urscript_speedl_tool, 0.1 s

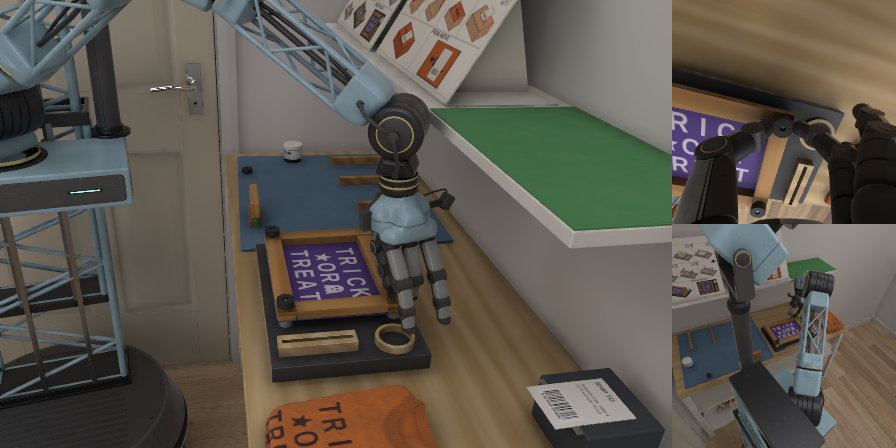R 124 531 837, 7 100 1, 38 -2 -92, 23, tips 0 -26 175, 30 98 175, 0 21 178, -30 94 176. Base. Camera 621, 2 45 89, 100 -4 0

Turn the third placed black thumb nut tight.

speedl(in_tool([0.000, 0.000, 0.000, 0.01, -0.03, 1.76]), a=5)
rq_move(241)
set_thumb([0.000, 0.000, 0.000])
set_index([0.000, -0.010, -0.001])
set_middle([0.000, 0.008, 0.009])
set_ring([0.000, 0.000, 0.000])
set_base([0.000, 0.000, 0.00])
